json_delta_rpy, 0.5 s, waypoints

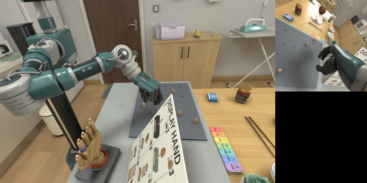R 545 -367 148, -1 1 -100, 93 -36 -1, 26, tips 15 26 124, 23 67 125, 6 68 125, -10 40 66, -21 39 59. Base. Camera 498 -838 513, -1 83 -55, 100 -5 -9

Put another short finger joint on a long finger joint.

{"arm": {"position": {"x": 137.7, "y": 37.8, "z": -68.4}, "rotation": {"roll": -1.0, "pitch": -0.3, "yaw": -4.0}, "thumb": {"thumb_x": 0.2, "thumb_y": 0.5, "thumb_z": 0.0}, "middle": {"middle_x": 0.0, "middle_y": -0.4, "middle_z": 0.0}, "little": {"little_x": -0.2, "little_y": 0.0, "little_z": -0.4}}, "base": {"forward": -0.1, "left": 0.2, "turn_left": 0.0}}
